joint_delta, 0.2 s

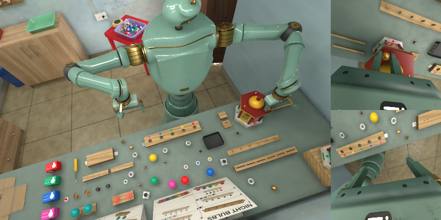R joints 132 76 -110 132 -113 117 -164, 338 -320 309, -1 0 -100, 0 -100 0, 110. L joints 110 76 -115 109 117 -93 68, 421 411 178, 0 0 -100, 14 -99 0, 23. Torso joints 336. Base. Camera 803 -149 1042, -51 0 -86, 19 98 -11

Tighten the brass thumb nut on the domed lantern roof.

L474500529496501491247478 B500500500
